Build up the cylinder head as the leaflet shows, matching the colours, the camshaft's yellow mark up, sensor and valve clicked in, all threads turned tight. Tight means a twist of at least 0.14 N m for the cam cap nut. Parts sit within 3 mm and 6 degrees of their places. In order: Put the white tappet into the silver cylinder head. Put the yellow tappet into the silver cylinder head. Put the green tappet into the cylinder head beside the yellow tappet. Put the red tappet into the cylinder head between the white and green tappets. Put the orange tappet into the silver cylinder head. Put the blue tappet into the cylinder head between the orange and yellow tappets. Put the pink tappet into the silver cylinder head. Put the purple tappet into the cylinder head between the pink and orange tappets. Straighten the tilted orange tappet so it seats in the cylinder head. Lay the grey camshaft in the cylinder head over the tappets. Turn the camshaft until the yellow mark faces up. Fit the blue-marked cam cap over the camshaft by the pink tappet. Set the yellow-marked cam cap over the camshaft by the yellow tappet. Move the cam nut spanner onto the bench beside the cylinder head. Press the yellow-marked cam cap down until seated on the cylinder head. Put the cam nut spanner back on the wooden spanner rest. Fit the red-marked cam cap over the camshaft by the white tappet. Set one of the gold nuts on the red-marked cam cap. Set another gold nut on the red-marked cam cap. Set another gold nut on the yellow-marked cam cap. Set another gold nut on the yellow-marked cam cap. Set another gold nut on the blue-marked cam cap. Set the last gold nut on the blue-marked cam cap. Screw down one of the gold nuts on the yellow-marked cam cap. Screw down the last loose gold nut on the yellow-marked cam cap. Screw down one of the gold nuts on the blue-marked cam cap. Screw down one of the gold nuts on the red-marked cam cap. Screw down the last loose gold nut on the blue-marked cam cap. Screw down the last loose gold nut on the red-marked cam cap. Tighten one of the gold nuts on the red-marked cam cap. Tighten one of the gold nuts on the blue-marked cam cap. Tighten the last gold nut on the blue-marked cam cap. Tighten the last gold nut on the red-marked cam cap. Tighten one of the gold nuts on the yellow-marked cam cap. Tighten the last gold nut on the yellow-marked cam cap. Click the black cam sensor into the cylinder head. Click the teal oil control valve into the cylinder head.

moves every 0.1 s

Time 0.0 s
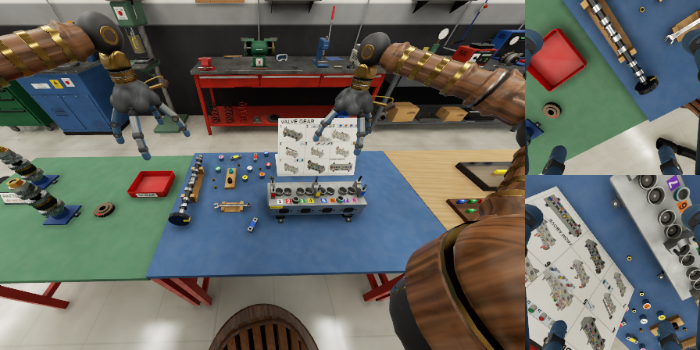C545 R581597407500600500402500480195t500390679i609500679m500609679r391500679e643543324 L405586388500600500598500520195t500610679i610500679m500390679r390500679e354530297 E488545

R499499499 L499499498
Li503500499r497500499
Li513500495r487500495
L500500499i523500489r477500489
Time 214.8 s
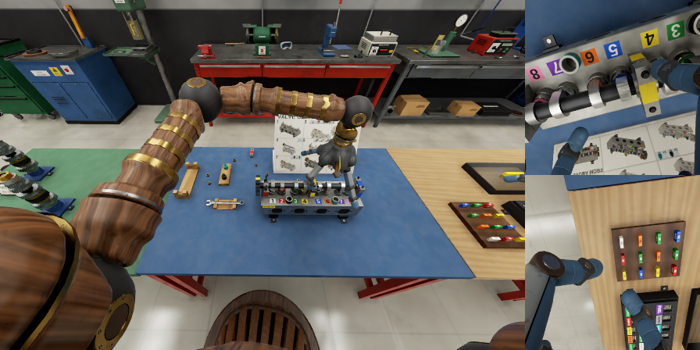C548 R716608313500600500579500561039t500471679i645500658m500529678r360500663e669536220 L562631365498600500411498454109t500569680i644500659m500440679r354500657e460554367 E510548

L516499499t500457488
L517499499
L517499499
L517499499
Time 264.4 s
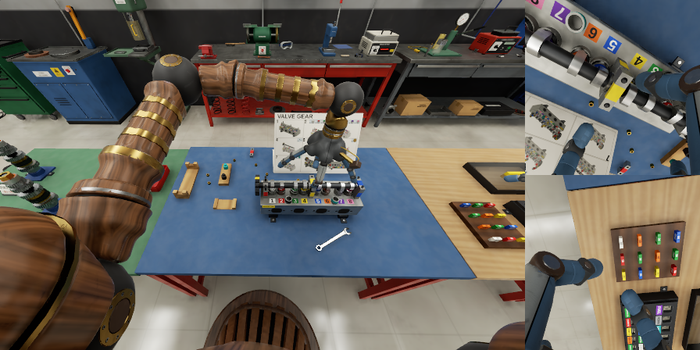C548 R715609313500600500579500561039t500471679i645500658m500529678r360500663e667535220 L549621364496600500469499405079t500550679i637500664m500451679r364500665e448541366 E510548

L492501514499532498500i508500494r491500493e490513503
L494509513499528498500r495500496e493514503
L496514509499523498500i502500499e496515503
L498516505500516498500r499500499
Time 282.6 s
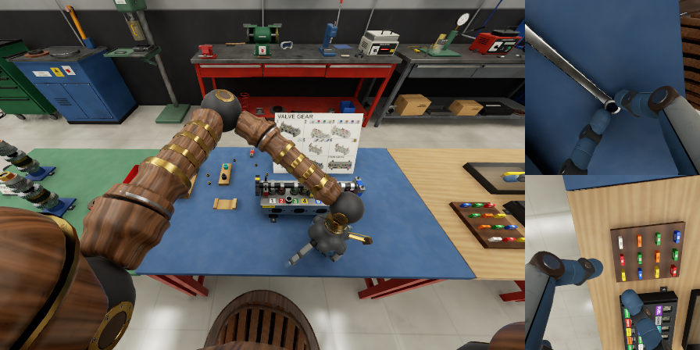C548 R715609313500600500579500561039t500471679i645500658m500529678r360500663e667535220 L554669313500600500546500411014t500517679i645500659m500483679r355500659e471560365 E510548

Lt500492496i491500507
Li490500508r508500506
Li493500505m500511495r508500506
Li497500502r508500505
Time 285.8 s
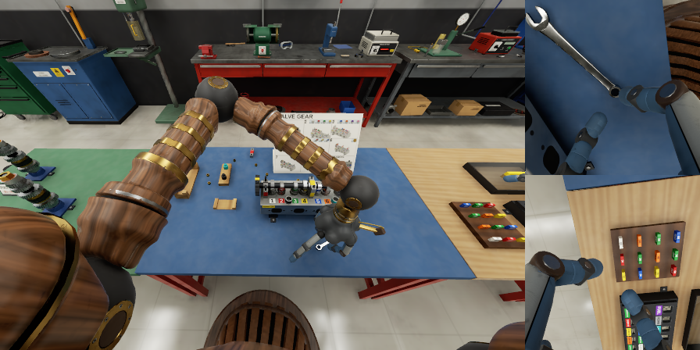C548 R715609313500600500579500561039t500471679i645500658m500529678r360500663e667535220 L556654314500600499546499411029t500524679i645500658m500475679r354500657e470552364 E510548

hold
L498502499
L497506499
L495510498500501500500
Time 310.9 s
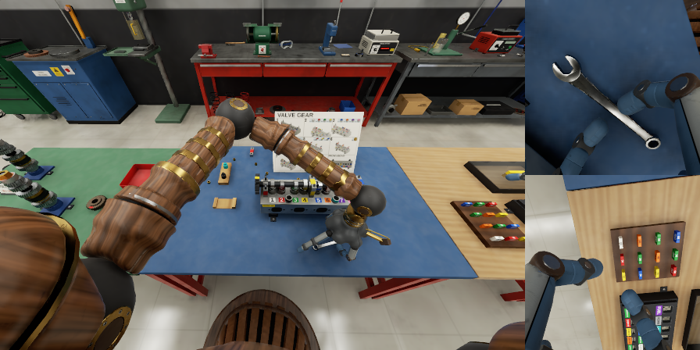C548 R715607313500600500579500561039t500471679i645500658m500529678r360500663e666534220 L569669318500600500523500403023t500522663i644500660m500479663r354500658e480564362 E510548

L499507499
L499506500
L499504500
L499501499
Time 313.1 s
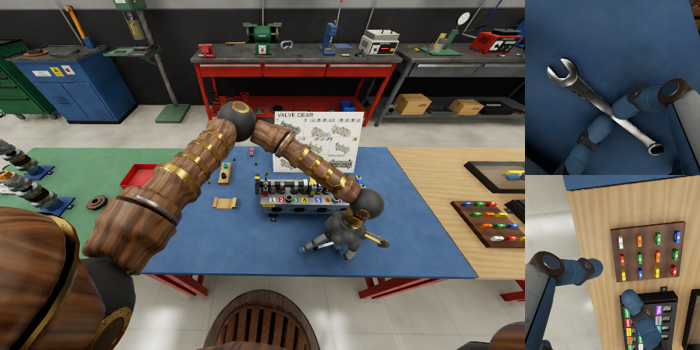C548 R715607313500600500579500561039t500471679i645500658m500529678r360500663e666535220 L569671317500600500522500403007t500513662i638500664m500487662r363500665e481566362 E510548

L499496500
L499494500t500497498i494500504
L499492499i494500504r501500500e503495499
Re501499504 L499491499e503493499
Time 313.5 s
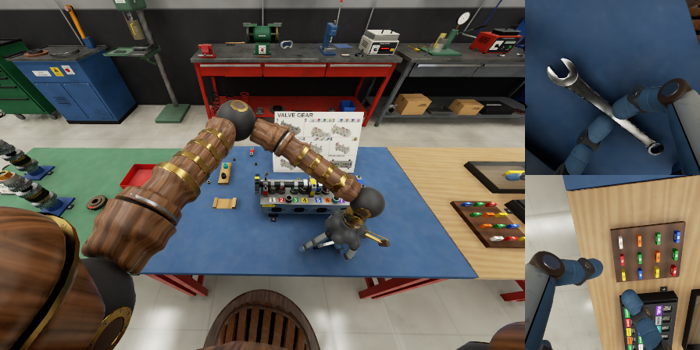C548 R715608313500600500579500561039t500471679i645500658m500529678r360500663e666535220 L569670317500600500522500403007t500513662i632500668m500487662r364500666e481565362 E510548

L499490499
L499490499r505500503
L500489500r507500504
L499490499
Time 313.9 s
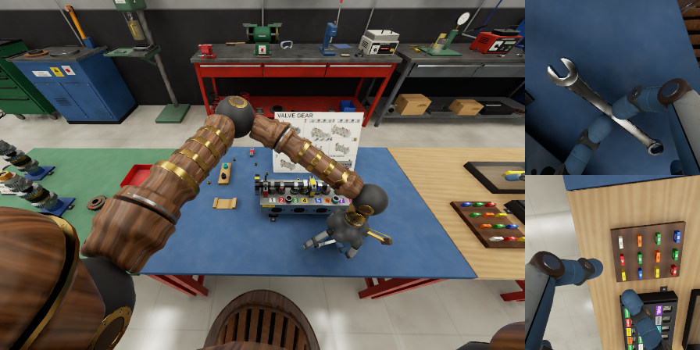C548 R715608313500600500579500561039t500471679i645500658m500529678r360500663e666534220 L569666318500600500522500403007t500513662i630500670m500487662r368500668e480563362 E510548

L499492499
hold
hold
hold
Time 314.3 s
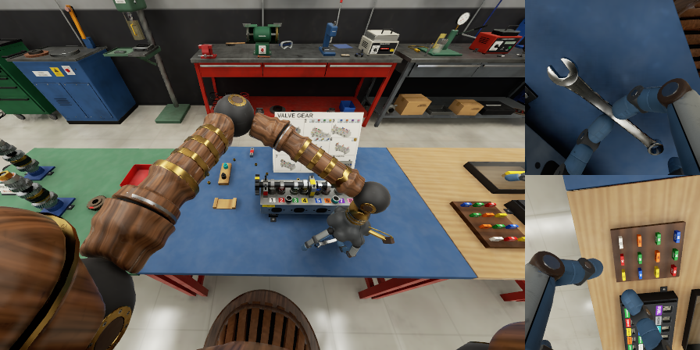C548 R715608313500600500579500561039t500471679i645500658m500529678r360500663e666534220 L569664318500600500522500403007t500513662i630500670m500487662r371500670e480562362 E510548

L499488499
L498476499e500486499
L498467499e499481499
L499461499e497478499
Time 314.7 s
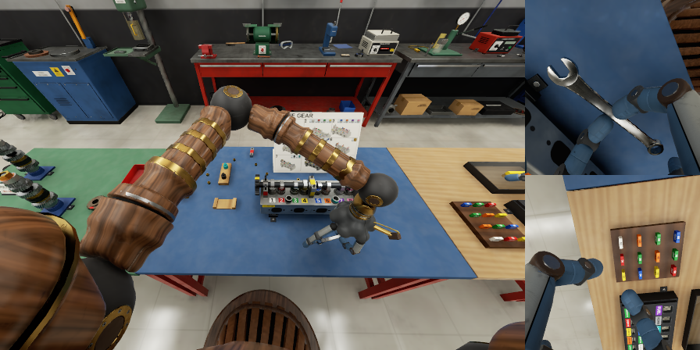C548 R715608313500600500579500561039t500471679i645500658m500529678r360500663e666534220 L569653317500600500522500402007t500513662i629500670m500487662r371500670e479557362 E510548

L499457500e497477498
L498455500e496478498
L495456502e492478499
L489458506e487479500
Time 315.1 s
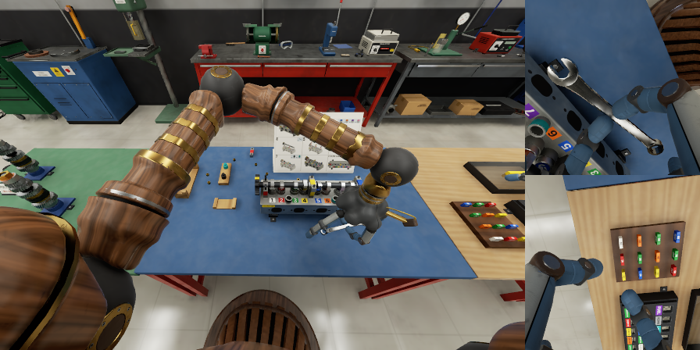C548 R715608313500600500579500561039t500471679i645500658m500529678r360500663e666534220 L568634318500600500522500402007t500513662i629500670m500487662r371500670e475546362 E510548

L480463510e479481502
L472469513e472483503
L466475514e466486504
L463478513e464488503
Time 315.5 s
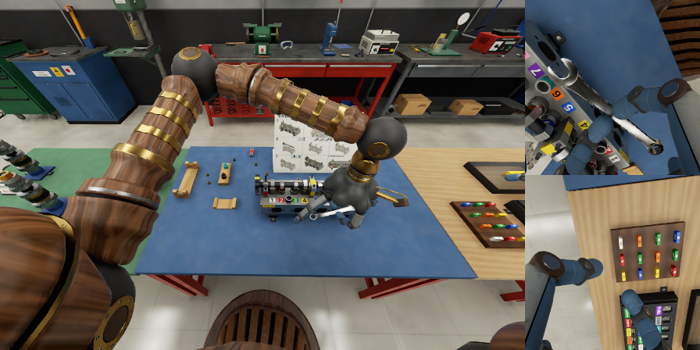C548 R715608313500600500579500561039t500471679i645500658m500529678r360500663e666534220 L555622324500600500522500402007t500513662i629500670m500487662r371500670e462537363 E510548

L461481513e462490502
L460484513e460492501
L460486514e459494500
L459487514e458496499
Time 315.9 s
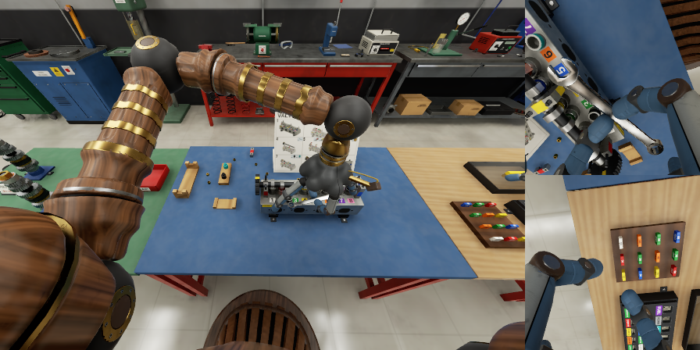C548 R715608313500600500579500561039t500471679i645500658m500529678r360500663e666534220 L539615330501600500522500402007t500513662i629500670m500487662r371500670e442533364 E510548

L458488513e458496497
L457490513e459496494
L458491513500500501500e457498493
L458492513500502501500e457501492
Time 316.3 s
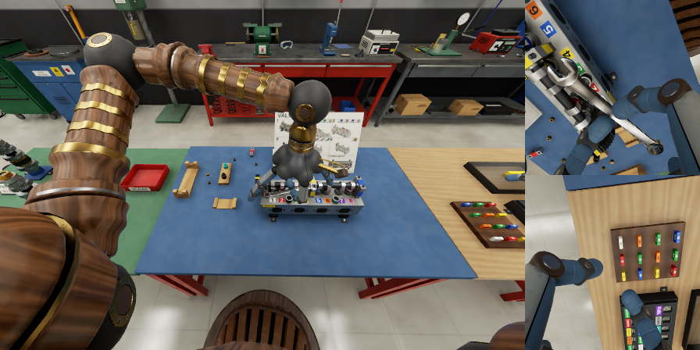C548 R715608313500600500579500561039t500471679i645500658m500529678r360500663e667534220 L521610337500600500522500402007t500513662i629500670m500487662r371500670e422531361 E510548

L458493513500506501500e457504491
L457494513500510501500e456507489
L457495513500513501500e456510488
L457496514500513500500e457510485
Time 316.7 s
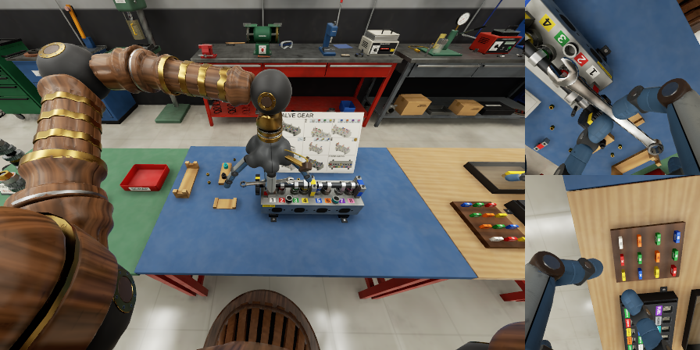C548 R716608313500600500579500561039t500471679i645500658m500529678r360500663e667535220 L502608343500600500505500400007t500513662i629500670m500487662r371500670e401534356 E510548

L457497514500509501500e457508483
L457498513500505501500e460508481
L457500513500503501500e462510480
L458502514t500497497m499503498e463509478
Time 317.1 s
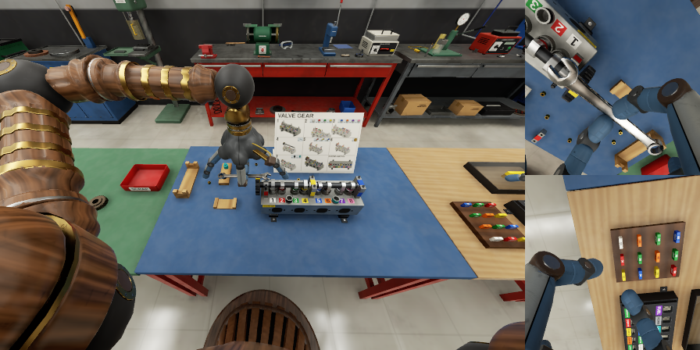C548 R716608313500600500579500561039t500471679i645500658m500529678r360500663e667535220 L484608349501600500497500400007t500513662i629500670m500487662r371500670e381539347 E510548

L458504515
L458506515
L459509514
L460513514t500497498i498500501m500505498r501500501e473513477
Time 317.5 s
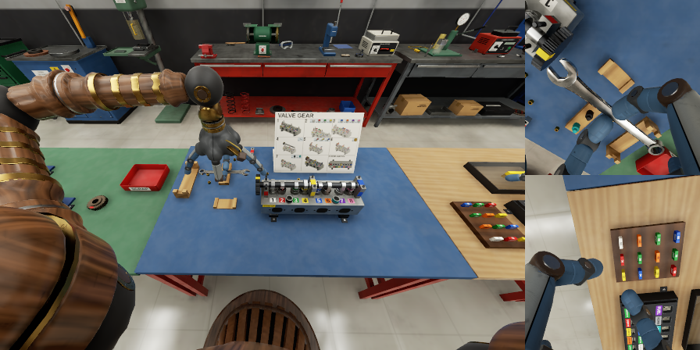C548 R716608313500600500579500561039t500471679i645500658m500529678r360500663e667535220 L467611356500600500497500400007t500513662i629500670m499487663r371500670e366544336 E510548

L463519514t500496498i495500503m500506497r504500503e476515479
L467524514t500496497i493500504m500507496r505500503e481518483
L475532511t500495497i492500504m500508495r508500504e487521489
L483538508i493500503r508500504e492521494
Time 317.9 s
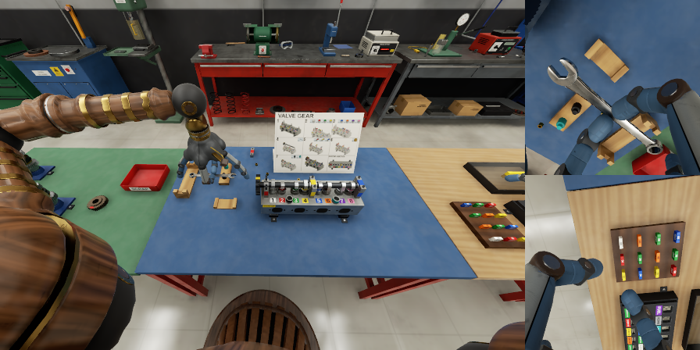C548 R716608313500600500579500561039t500471679i645500658m500529678r360500663e667535220 L454624362500600500498500400006t500513662i622500674m500487664r378500674e356553327 E510548

L492542504i494500503r507500503
L497543500
L500543498
L500543498i498500501m499508494r501500501e502524504
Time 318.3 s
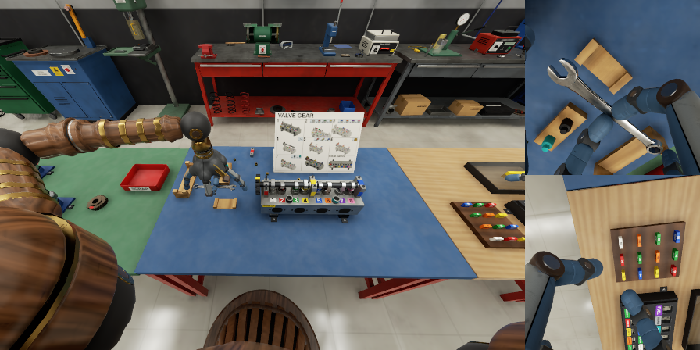C548 R716608313500600500579500561039t500471679i645500658m500529678r360500663e667535220 L453643363500600500498500400006t500512662i617500676m500487664r383500676e355564327 E510548

L499541499e502523502
L499538499e502521502
L499534499
L499528499
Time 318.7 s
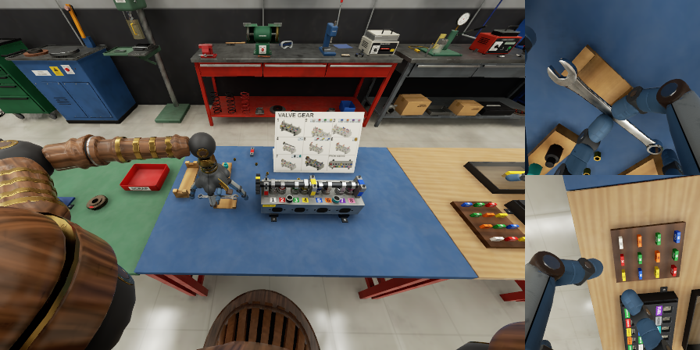C548 R716607313500600500579500561039t500471679i645500658m500529678r360500663e667535220 L453659363500600500498500400006t500512662i616500677m499487664r384500677e356573328 E510548

L499515499
Lt500496497m500509493r501500500
hold
hold
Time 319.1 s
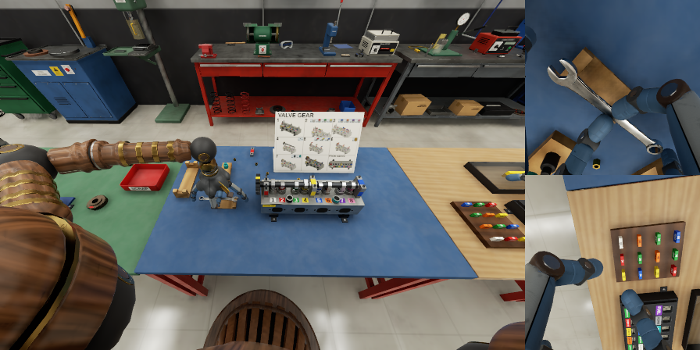C548 R716607313500600500579500561039t500471679i645500658m500529678r360500663e667534220 L453662363500600500498500400006t500512662i616500677m500487664r385500677e356576328 E510548

L499503499
L499506499
L499508499
L499509499
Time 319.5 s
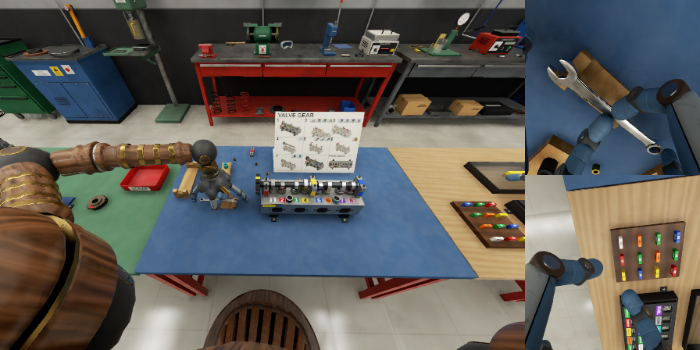C548 R716607313500600500579500561039t500471679i645500658m500529678r360500663e667534220 L453665363500600500498500400006t500512662i616500677m500487664r385500677e356577328 E510548

L499509499500499499500
L499506499
L499503499500500500500
hold
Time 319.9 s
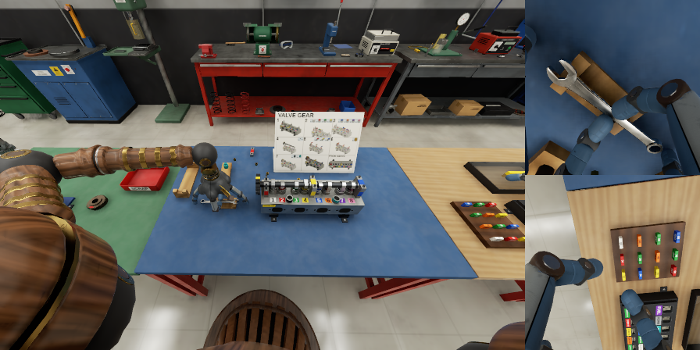C548 R716607313500600500579500561039t500471679i645500658m500529678r360500663e667534220 L453667363500600500498500400006t500513662i616500677m500487663r385500677e356579327 E510548

hold
Lt500497498m500507495
Lt500499499m500502498
Lt500501500m500499500
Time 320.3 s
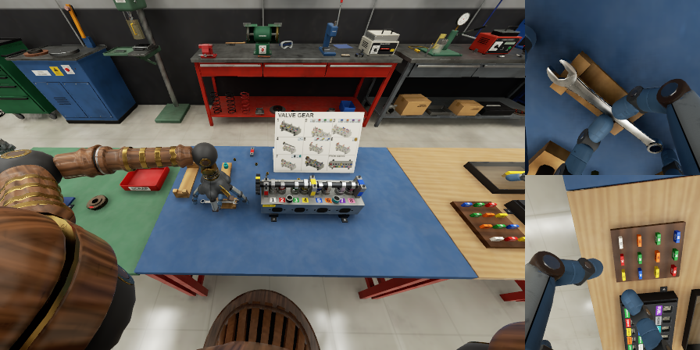C548 R716607313500600500579500561039t500471679i645500658m500529678r360500663e667534220 L453667363500600500498500400006t500513662i616500677m500487663r385500677e356579327 E510548

Lm500498500
Lt500502500m500497500
Lt500503500m500497500
Lt500508500i513500493m500493500r487500493
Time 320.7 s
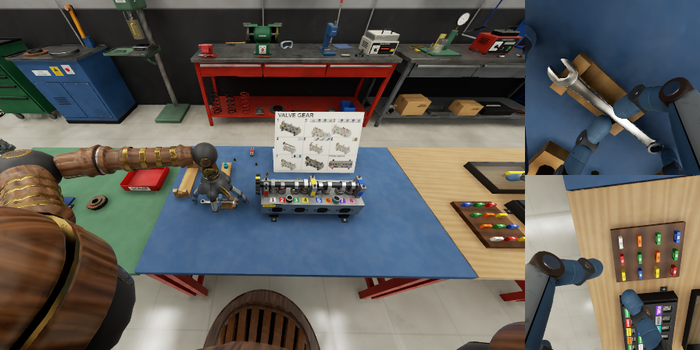C548 R716607313500600500579500561039t500471679i645500658m500529678r360500663e667534220 L453667363500600500498500400012t500516662i616500677m500484663r384500677e356579327 E510548

Lt500510500i517500491m500491500r483500491
Li517500490r478500488
Li516500489r485500491
Li513500490r488500491
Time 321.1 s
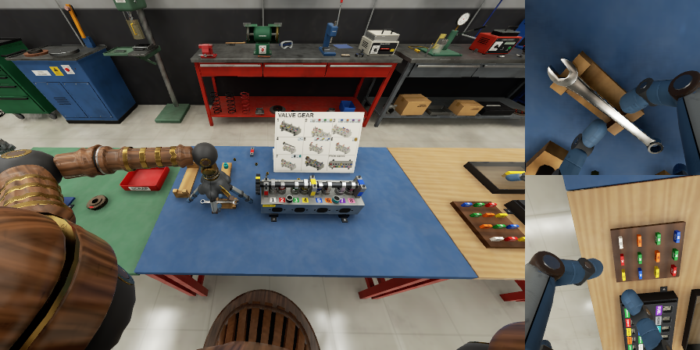C548 R716607313500600500579500561039t500471679i645500658m500529678r360500663e667534220 L453667363500600500498500400029t500525662i638500664m500476663r361500664e356579328 E510548

Li510500492
hold
Lr495500496
Li502500499r495500496
